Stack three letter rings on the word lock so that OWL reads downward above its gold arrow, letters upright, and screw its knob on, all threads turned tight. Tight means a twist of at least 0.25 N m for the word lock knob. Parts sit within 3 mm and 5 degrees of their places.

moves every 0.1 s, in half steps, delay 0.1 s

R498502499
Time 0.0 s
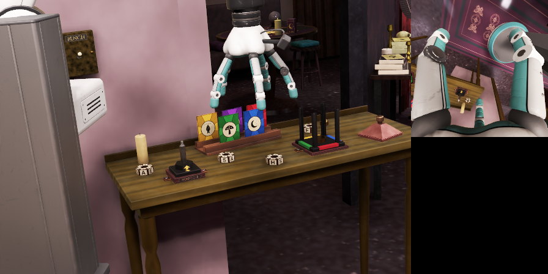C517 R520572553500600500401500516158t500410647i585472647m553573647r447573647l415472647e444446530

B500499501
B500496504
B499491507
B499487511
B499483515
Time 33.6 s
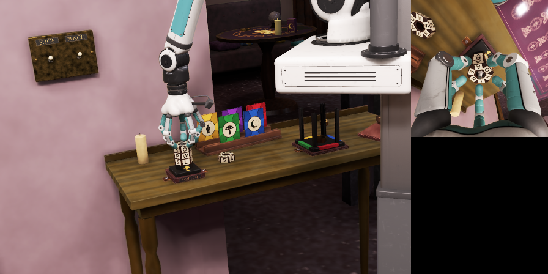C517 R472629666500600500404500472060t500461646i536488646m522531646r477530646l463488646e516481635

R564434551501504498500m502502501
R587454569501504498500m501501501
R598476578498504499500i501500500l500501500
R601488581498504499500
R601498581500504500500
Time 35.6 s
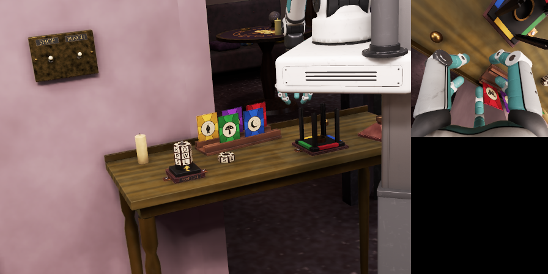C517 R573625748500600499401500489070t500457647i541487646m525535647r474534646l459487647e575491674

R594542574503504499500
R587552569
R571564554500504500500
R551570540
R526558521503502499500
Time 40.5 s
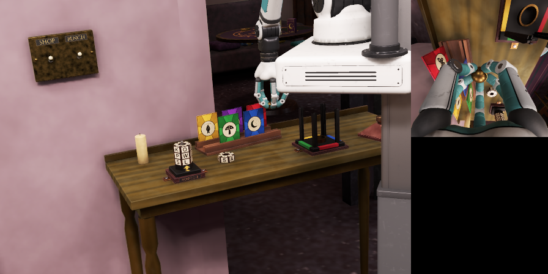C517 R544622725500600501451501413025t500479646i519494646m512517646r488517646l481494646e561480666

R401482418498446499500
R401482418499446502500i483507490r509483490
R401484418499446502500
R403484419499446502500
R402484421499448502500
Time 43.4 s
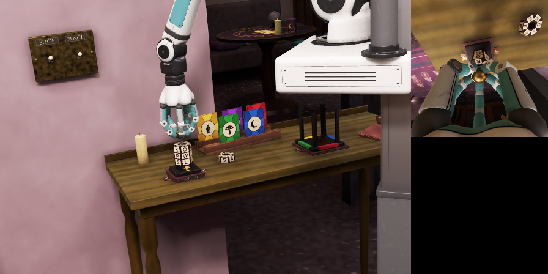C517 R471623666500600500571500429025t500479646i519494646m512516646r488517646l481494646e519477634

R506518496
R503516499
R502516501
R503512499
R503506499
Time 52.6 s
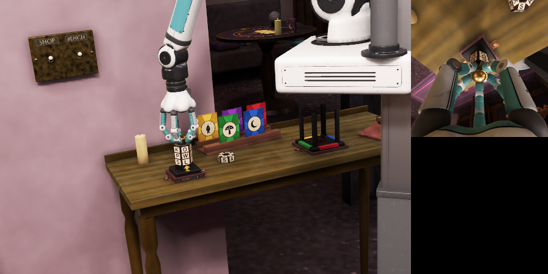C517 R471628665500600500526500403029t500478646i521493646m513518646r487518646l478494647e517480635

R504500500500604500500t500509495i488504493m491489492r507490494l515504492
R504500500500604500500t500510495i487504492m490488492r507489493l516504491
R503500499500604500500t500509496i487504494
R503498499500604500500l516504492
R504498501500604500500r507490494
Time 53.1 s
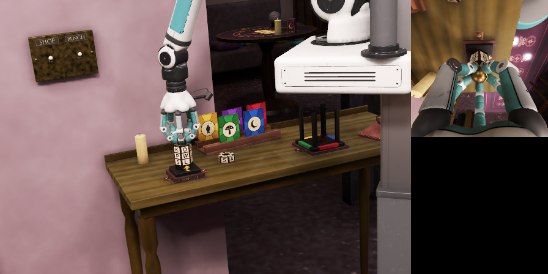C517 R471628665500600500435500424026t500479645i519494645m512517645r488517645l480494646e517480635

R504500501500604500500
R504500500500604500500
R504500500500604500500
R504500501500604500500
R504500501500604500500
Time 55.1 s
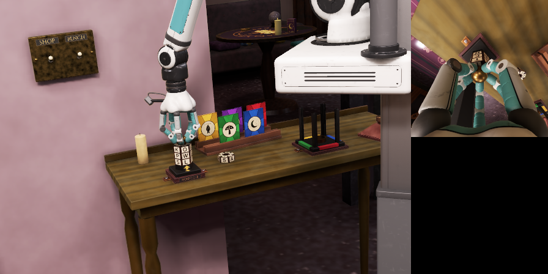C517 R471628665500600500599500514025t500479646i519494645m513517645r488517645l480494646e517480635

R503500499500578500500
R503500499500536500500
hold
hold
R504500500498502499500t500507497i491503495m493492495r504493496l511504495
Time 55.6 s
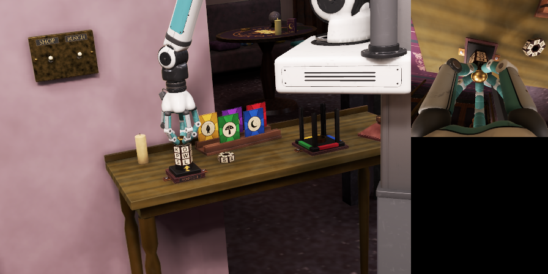C517 R471628665500600500592500460025t500479646i519494645m513517645r488516645l480494646e517480635

R504500500498506499500t500502499i497501499m498498499r501498499l503501499
Rt500499500i501500500m500501500r500501500l499500500
R503500499
R503500499500494500500t500499500m500501500r500501500
R502500501500478500500i501500500m500501500r499501500l500500499
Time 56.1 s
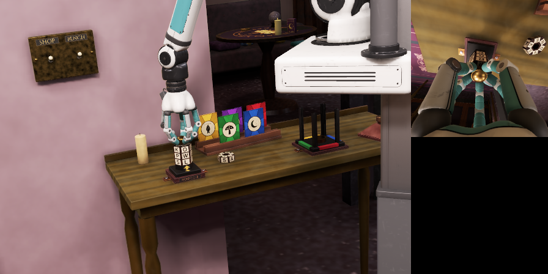C517 R472628665500600499591500458029t500477646i521493646m514518646r488518645l478493647e517480635

R502500501500444500500t500497500i503499500m502503500r498502500l497499500
R502502501500412500500t500495500i506498500m503504500r496505501l493498500
R502502501500396500500t500495500
R502500501499394502500m502503500r497504501l496499500
R500500500499394502500i502499501m502502501
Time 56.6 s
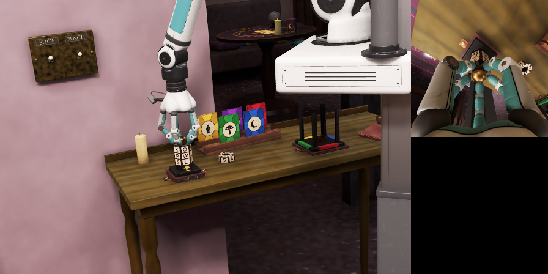C517 R472628665501600500599499516038t500472646i526492646m516522646r485522646l473491647e517480635

R502500501500392500500t500499501
R503502499500392500500
R503502499499394502500t500499500i501500500
R502500501499394502500
R502500501500394500500
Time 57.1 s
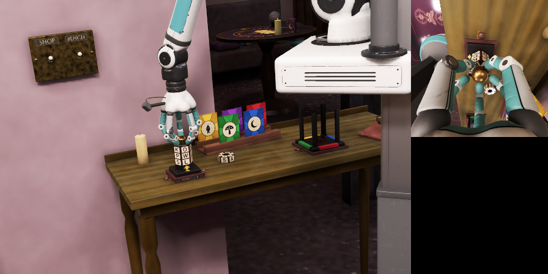C517 R472628665500600500541500591043t500470647i528491647m518524647r483524646l472491647e517480635

R502500501500392500500
R503500499500392500500
R502500501500394500500
R502502501499394502500
R502502501499394502500
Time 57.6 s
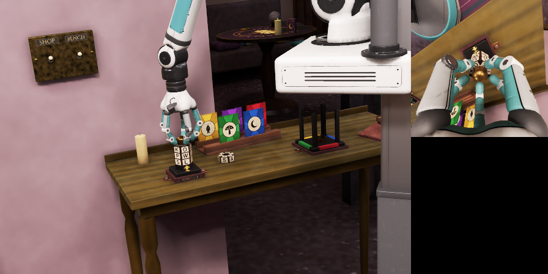C517 R472628665500600500445500584043t500470646i529491647m518524647r483524646l472491647e517480635

R503500499500392500500
R503500499500392500500
R502500501500394500500
R502502501500394500500
R503502499500392500500
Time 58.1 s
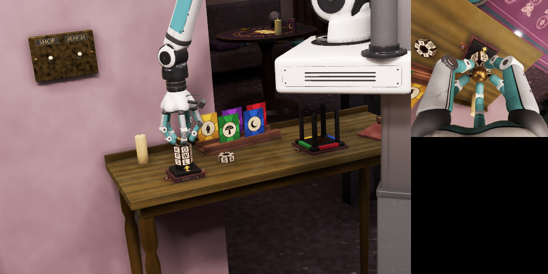C517 R472628665500600500400500500043t500470646i529491647m518524647r483524646l472491647e517480635

R503500499500392500500
R502500501499394502500
R502500501499394502500
R502502501500394500500
R503502499500392500500
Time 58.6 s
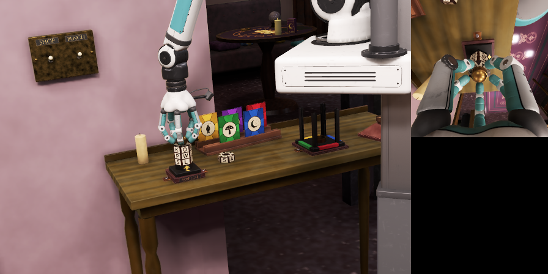C517 R472628665500600499446499416043t500470646i529491647m518524647r483524646l472491647e517480635

R503500499500392500500
R502500501499394502500
R502500501499394502500
R502502501499394502500
R502500501502420501500
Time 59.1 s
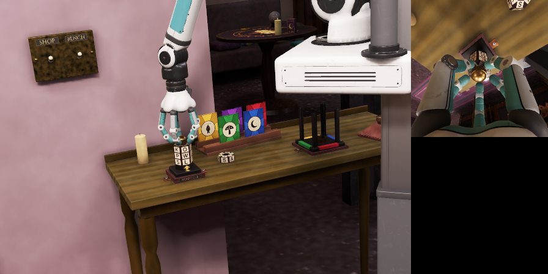C517 R472627665500600499541499409043t500470646i529491647m518524647r483524646l472491647e517480635

R502500501502464501500
R503500499500492500500
R503502499
hold
hold
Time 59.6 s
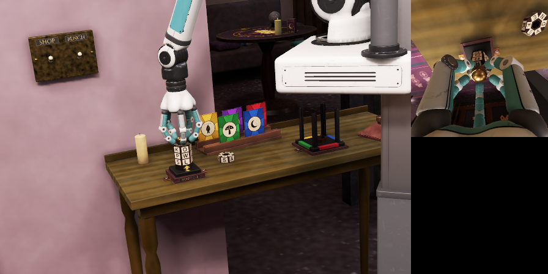C517 R472627665500600500571500430043t500470646i529491647m518524647r483524646l472491647e517480635

R502500501500502500500t500502500i498500500m498498500r500499500l502500500
R502500501499504502500t500505500i495501500m497496500r502497500l505501500
R502502501499506502500m497496500
R503502499500508500500t500504500i495502500m497496500r502497500l505502500
R503502499500522500500t500504500i495502500m497496500r502497500l505502500
R503500499500542500500t500504500i495502500r502497500
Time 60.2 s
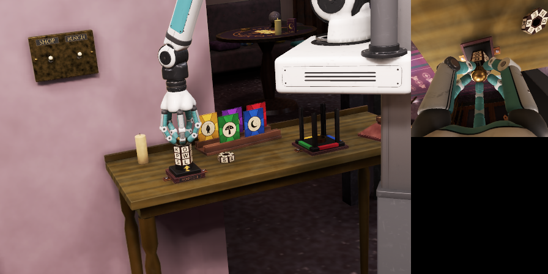C517 R472628665500600499568500427034t500475646i524492647m515520647r485521646l476492647e517480635

R502500501500568500500t500504500i497501500r503497500l503501500
R502502501500590500500t500501499i497501498m498498498r501499499l503501498
R503502499500602500500t500504498i493503496m495494496r503496497l508501496
R503502499500604500500t500507496i488504493m492490493r506492494l513502493
R502500501500604500500t500510495i484505491m490487491r508488493l517503491
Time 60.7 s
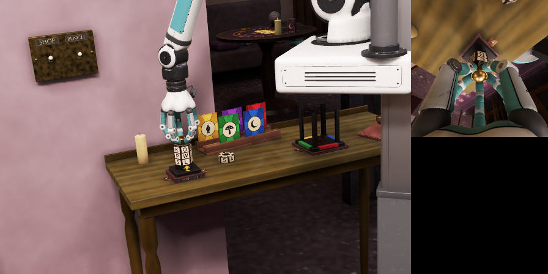C517 R471628665500600500507500400027t500478646i521493646m513517646r487518646l478494647e517480635

R502500501500604500500r508489494
R502498501500604500500m491488492
R502498501500604500500r507490494
R504500501498604499500
R504500501498604499500
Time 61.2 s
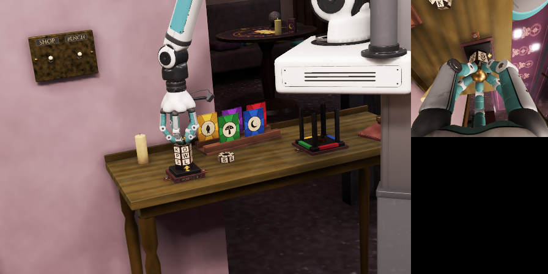C517 R471628665500600500422500437025t500479645i520494646m512516645r488517645l479495646e517480635

R504498501500604500500
R504498500500604500500
R504500500500604500500
R504500500500604500500
R504498500500604500500
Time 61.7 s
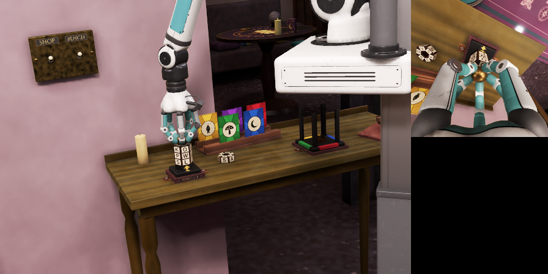C517 R471628665500600500404500529025t500479645i520494646m512516645r488517645l480495646e517480635

R504500500498604499500m490488492r507491494l517501491
R504500500498604499500
R504498500500604500500
R504500500500604500500
R503500499500604500500
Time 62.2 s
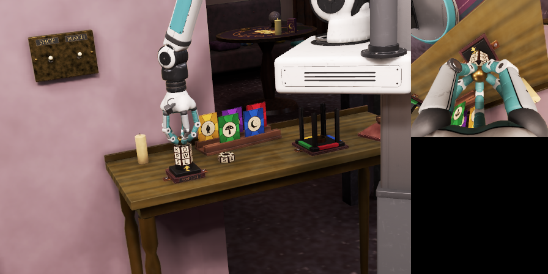C517 R471628665500600500469500595025t500479645i520494646m512516645r488516645l480494646e517480635

R503498499500604500500
R503500499500604500500
R503500499500604500500
R503498499500604500500
R503500499500604500500
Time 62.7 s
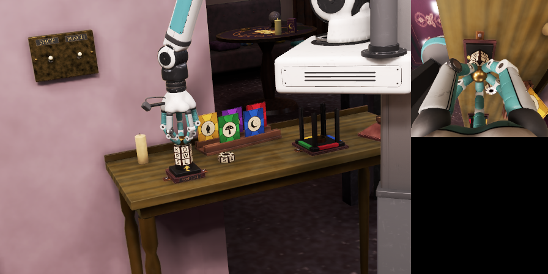C517 R471628665500600500561500579024t500479645i520494646m512516645r488516645l480494646e517480635

R503500499500604500500
R503498499500604500500
R503500499500604500500
R503500499500602500500
R503498499500576500500t500510495i485504492m490489493l517501492
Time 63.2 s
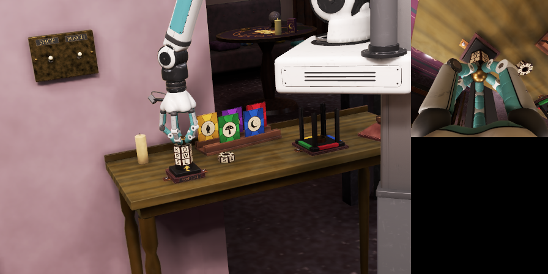C517 R472628665500600500600500495024t500479646i520494646m512516645r488516645l480494646e517480635

R503500499500536500500
hold
hold
R503500499502502501500t500507496i489503494m493492495r505494496l512501494
R503500499502506501500t500502499i497501499m498498499r502498499l504500499
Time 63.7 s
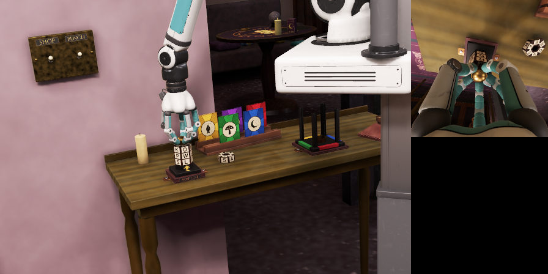C517 R472628665500600500592500461024t500479646i520494646m512516646r488516645l480494646e517480635

Rt500499500i501500500m500501500r500501500l499500500
Rm500501500
R502500501500492500500m500501500r499501500
R500500500500478500500t500499500i500500499l499499500
R500500500500446500500t500497500i503499500m502503500r498503500l497499500
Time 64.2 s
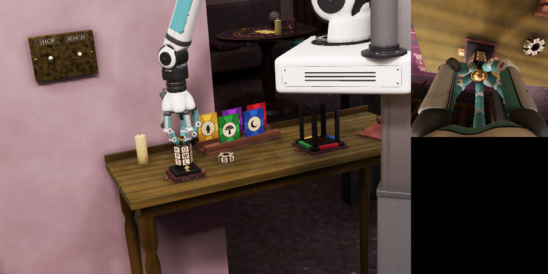C517 R472628665500600500592500461028t500477646i522493646m513517646r487518645l478494646e517480635

R502500501500414500500t500494500i506497500m504506500r497505501l495498500
R502500501500398500500i506497500m504506500r497506501l495498500
R502502501500394500500i504499500m503504500
R503502499500394500500r499502500
R503502499500394500500r499500500
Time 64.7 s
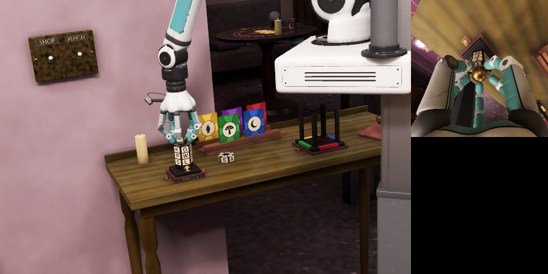C517 R471628665500600500594500534041t500471646i528491646m517523646r484523646l473492646e517480635

R502500501500394500500
R502500501500394500500
R502500501500394500500
R502502501500394500500
R502502501500396500500
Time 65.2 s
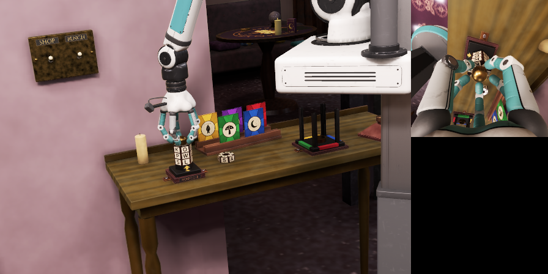C517 R471628665500600500523500597042t500471646i528491646m517524646r483523646l472491646e517480635

R503502499500396500500
R503500499500394500500
R502500501500394500500
R502500501500394500500
R502502501500394500500
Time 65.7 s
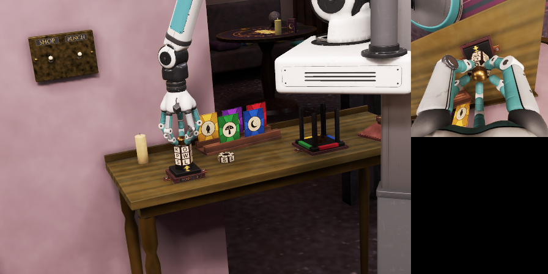C517 R471628665500600500432500573042t500471646i528491646m517524646r483523646l472491646e517480635

R503502499500394500500
R503502499500394500500
R503500499502394501500
R502500501502396501500
R502500501501396498500
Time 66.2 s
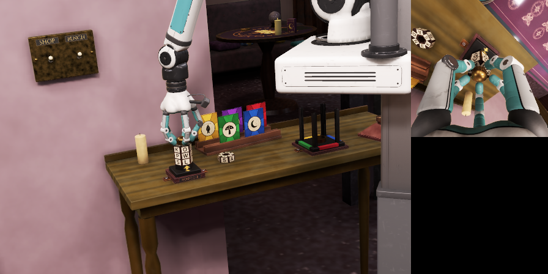C517 R471628665499600500401499483042t500471646i528491646m517524646r483523646l472491646e517480635

R502502501501394498500
R501502498500398500500
R503502499500434500500
R502500501500474500500
hold
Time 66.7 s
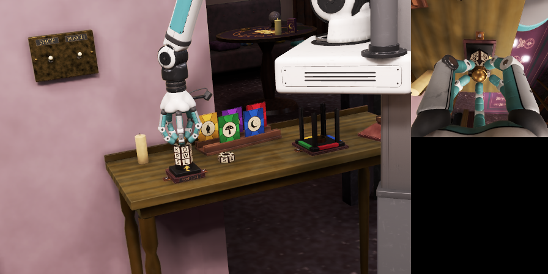C517 R471628665500600500449500414042t500471646i528491646m517524646r483523646l472491646e517480635

hold
R503502499500504500500l501500500
R503502499499506502500t500504500i496501500m497497500r502497500l504501500
R502502501499506502500t500507500i493502500m495494500r504495500l508502500
R502500501500508500500t500510500i490503500m494492500r506492500
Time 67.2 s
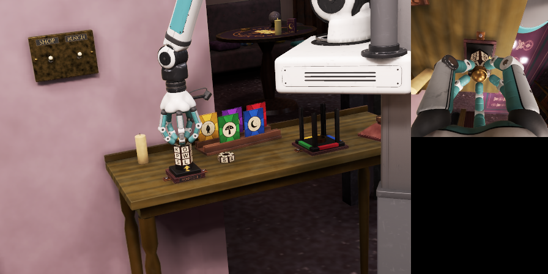C517 R471628665500600500449500414041t500472646i528491646m517523646r483523646l473492647e517480635

R502500501500522500500t500504500i496501500m497496500r503497500
R503500499500542500500t500499500i496501500m497496500r503497500
R503502499500570500500t500504498i495502497m496495497r503496498l506502497
R503502499500594500500t500513494i484505491m489486490r509487492l517505491
R502502501500604500500t500520489i475509484m484478483r514479484l527508483
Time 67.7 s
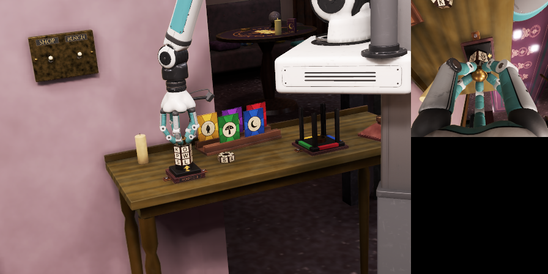C517 R471628665500600500424500435028t500477646i520493647m513517647r488517646l478493647e517480635

R502500501500606500500t500521488i474509482m482477481r516478482l528509481
R502500501499606502500i474508483
R502500501499606502500
R502500501500606500500r515478483
R502500501500606500500t500519489
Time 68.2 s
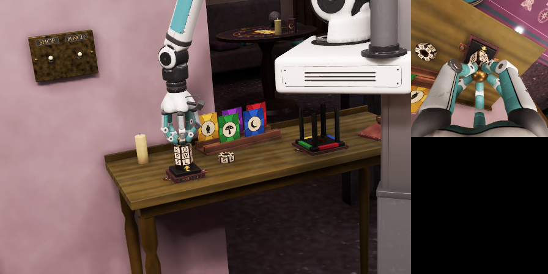C517 R471628665499600500404499526024t500480646i519495645m513517646r489516645l481494646e517480635

R502500501499606502500
R502500501499606502500
R502500501500598500500
R502500501500580500500
R503500499500566500500
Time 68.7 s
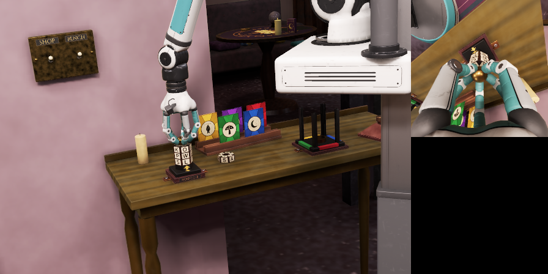C517 R471628665500600500467500594024t500480646i519494645m513516646r489516645l481494646e517480635

R503500499499562502500
R502500501499562502500
R502500501500562500500
R502500501500562500500
R502500501500562500500m480478481r513477484l526507483
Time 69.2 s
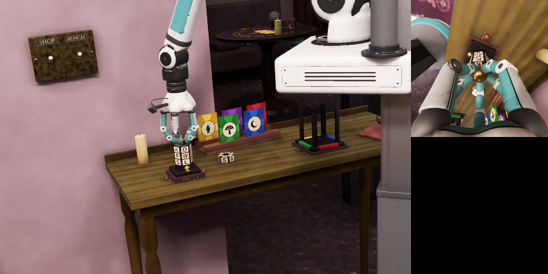C517 R471628665500600500525500597024t500480646i519493645m513516646r490517645l481495646e517480635

R502500501500562500500i475510483m478479481r510476484l526504484
R502500501500562500500
R502500501500564500500
R502500501500564500500i476513483r509475484l526502484
R502500501500554500500t500520488i478516483m476482481r506473484l527498484
